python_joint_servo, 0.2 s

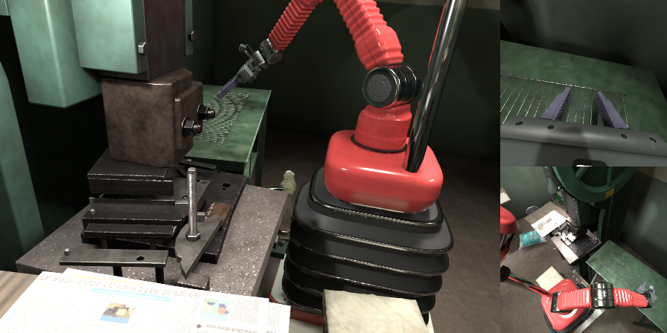R joints 37 35 106 89 29 56, 654 -318 66, 72 5 -69, 12 -99 6, 64. Camera 154 1160 482, 21 -87 -44, -96 -26 5
arm.servo_j([0.651, 0.617, 1.842, 1.553, 0.498, 0.970])
arm.gripper.move(0.064)

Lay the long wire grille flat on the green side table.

arm.servo_j([0.673, 0.562, 1.861, 1.478, 0.527, 1.048])
arm.gripper.move(0.104)
